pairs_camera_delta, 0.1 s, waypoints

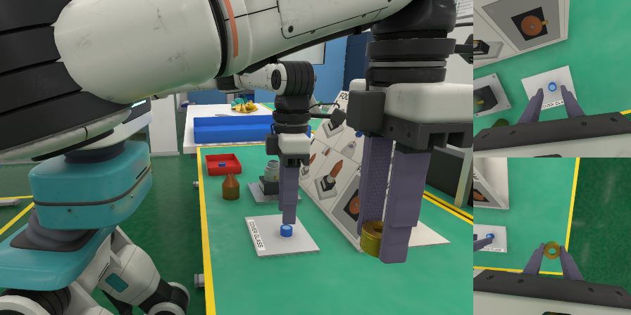R 158 87 328, 1 96 30, 8 29 -95, 39. L 102 108 604, 1 96 29, 0 29 -96, 46. Base. Camera 1139, -1 -96 -29

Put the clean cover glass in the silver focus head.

R: position x=+0 y=+0 z=+0 grip=-14 | L: position x=+0 y=+2 z=+1 rotation rx=-0.5 ry=-0.3 rz=+0.2 | base forward=+0 left=+0 turn_left=+0.0
